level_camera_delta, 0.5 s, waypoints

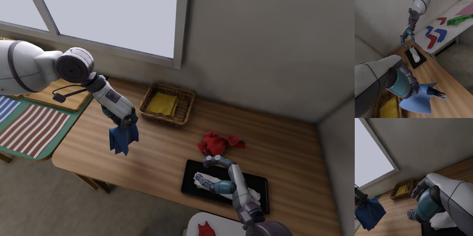R 131 578 196, -75 52 42, 49 0 87, 37, tips 21 29 153, 30 87 154, 6 86 154. L -162 557 353, 0 100 0, -95 0 32, 0, tips 20 -44 154, 30 -62 155, 6 -61 154. Base. Camera 777, 6 81 58, 100 -7 0

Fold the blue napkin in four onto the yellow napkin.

R500499500500500500501t500500500i500500500m500500500 L480476530500500500500t503481494i499510496m500504498 B500500500
